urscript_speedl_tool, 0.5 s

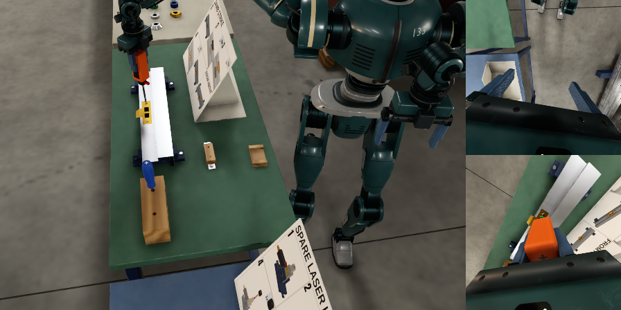R -298 848 1187, 0 100 0, 56 0 83, 42. L 399 676 673, 0 100 0, 100 0 -8, 110. Base. Camera 1070, 1 74 68, 100 -2 0

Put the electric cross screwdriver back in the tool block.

speedl(in_tool([-0.025, -0.128, -0.115, 0.00, 0.00, 0.00]), a=5) # right
rq_move(182) # right
speedl(in_tool([0.000, 0.000, 0.000, 0.00, 0.00, 0.00]), a=5) # left
rq_move(0) # left
set_base([0.000, 0.000, 0.000])
